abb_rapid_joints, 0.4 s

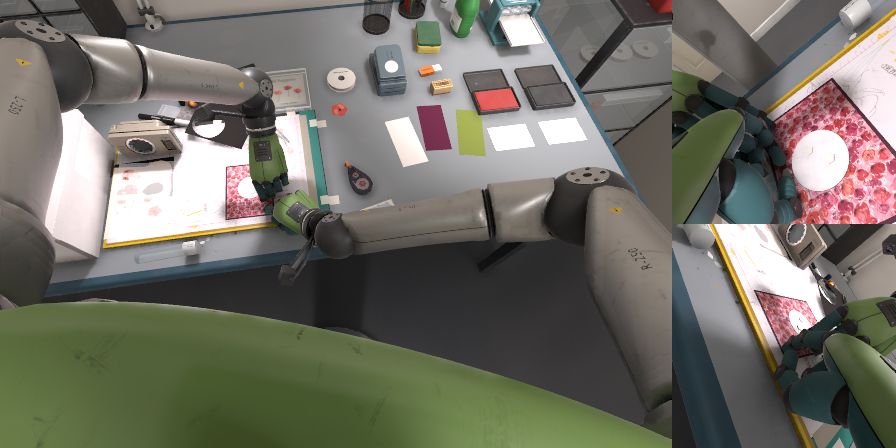R joints 61 5 -117 93 5 -43 71, 370 176 -1, 17 10 -98, 46 87 17, 0, tips 32 78 94, 28 110 121, 6 40 64, -10 38 59, -22 37 55. L joints 74 35 -118 66 -56 77 41, 447 257 -2, -2 -1 -100, 93 36 -2, 4, tips 18 -33 107, 18 -61 108, 7 -44 74, -10 -40 66, -22 -39 60. Camera 107 13 681, 39 9 -92, 23 -97 0
T_ROB_R: MoveAbsJ [61.1,4.8,-116.7,93.3,5.0,-43.0,70.7], vmax, fine, tool0;
T_ROB_R: g_MoveTo 0.0;
T_ROB_R: Set_thumb [32.3,78.3,94.2];
T_ROB_R: Set_index [28.5,109.8,120.9];
T_ROB_R: Set_middle [5.7,40.2,63.6];
T_ROB_R: Set_ring [-10.0,37.9,59.0];
T_ROB_R: Set_little [-22.3,37.4,55.0];
T_ROB_L: MoveAbsJ [73.7,34.6,-118.4,66.5,-56.5,76.5,40.7], vmax, fine, tool0;
T_ROB_L: g_MoveTo 4.5;
T_ROB_L: Set_thumb [18.0,-32.9,106.9];
T_ROB_L: Set_index [18.3,-61.0,107.9];
T_ROB_L: Set_middle [6.6,-43.6,73.9];
T_ROB_L: Set_ring [-10.1,-39.7,66.4];
T_ROB_L: Set_little [-21.6,-39.3,59.9];

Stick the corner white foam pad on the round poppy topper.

T_ROB_R: MoveAbsJ [61.4,4.2,-117.3,92.6,6.4,-43.2,70.1], vmax, fine, tool0;
T_ROB_R: Set_thumb [32.3,78.2,94.1];
T_ROB_R: Set_index [28.4,102.0,123.5];
T_ROB_R: Set_middle [5.7,40.2,63.5];
T_ROB_R: Set_ring [-10.0,38.0,59.0];
T_ROB_R: Set_little [-21.7,37.7,55.7];
T_ROB_L: MoveAbsJ [73.7,34.6,-118.4,66.4,-56.4,76.6,40.7], vmax, fine, tool0;
T_ROB_L: g_MoveTo 4.3;
T_ROB_L: Set_thumb [18.0,-32.5,107.0];
T_ROB_L: Set_index [18.3,-61.1,107.8];
T_ROB_L: Set_middle [6.6,-43.5,73.9];
T_ROB_L: Set_ring [-10.2,-40.0,66.2];
T_ROB_L: Set_little [-21.5,-39.3,60.0];
